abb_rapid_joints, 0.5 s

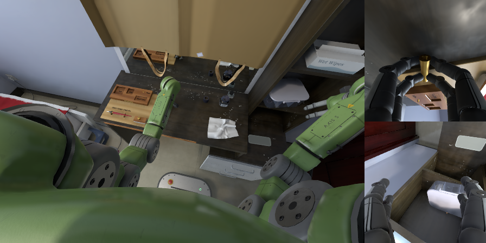R joints 32 -7 71 70 129 125 -1, 512 -504 294, 39 -39 -84, -11 88 -46, 126, tips 18 -74 147, 18 74 147, -18 74 147, -18 -74 147. L joints -4 0 35 63 16 -113 21, 546 254 24, 12 36 -93, -95 32 0, 12, tips 18 13 146, 18 -15 146, -18 -10 145, -18 10 145. Torso joints 706. Base. Camera 94 13 772, 44 10 -89, 22 -98 0
T_ROB_R: MoveAbsJ [32.2,-7.2,70.9,69.6,129.1,125.1,-1.3], vmax, fine, tool0;
T_ROB_R: g_MoveTo 126.1;
T_ROB_R: Set_thumb [18.4,-73.9,146.7];
T_ROB_R: Set_index [18.4,73.7,146.7];
T_ROB_R: Set_middle [-18.4,73.6,146.7];
T_ROB_R: Set_ring [-18.4,-73.7,146.7];
T_ROB_L: MoveAbsJ [-4.2,0.4,34.9,63.4,15.9,-113.2,20.9], vmax, fine, tool0;
T_ROB_L: g_MoveTo 11.9;
T_ROB_L: Set_thumb [18.3,12.8,146.0];
T_ROB_L: Set_index [18.4,-15.0,145.9];
T_ROB_L: Set_middle [-18.4,-10.4,144.5];
T_ROB_L: Set_ring [-18.4,9.9,144.8];
Set_torso [705.7];
Set_base [0.0,0.0,0.0];

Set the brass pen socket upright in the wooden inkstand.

T_ROB_R: MoveAbsJ [32.2,-7.1,71.4,69.3,128.7,125.7,-1.6], vmax, fine, tool0;
T_ROB_L: MoveAbsJ [2.1,-2.5,42.4,68.0,29.4,-121.5,25.2], vmax, fine, tool0;
T_ROB_L: g_MoveTo 0.0;
T_ROB_L: Set_thumb [18.3,-19.6,125.6];
T_ROB_L: Set_index [18.4,29.8,114.4];
T_ROB_L: Set_middle [-18.4,29.6,116.5];
T_ROB_L: Set_ring [-18.4,-29.1,116.8];
Set_torso [702.5];
